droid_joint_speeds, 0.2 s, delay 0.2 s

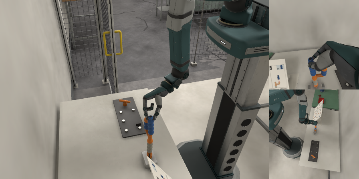R joints -23 67 122 -66 60, 503 224 1068, 25 67 -70, 93 -36 0, 5, tips 15 31 124, 16 59 126, 6 44 65. Torso joints 980. Camera 707 887 1740, -16 -78 -60, -98 22 -2

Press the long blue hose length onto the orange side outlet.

[-0.01, 0.07, -0.04, -0.03, 0.00, 1.00, 0.000, 0.000, 0.000, 0.000, 0.000, 0.000, 0.000, 0.000, 0.000, 0.000]
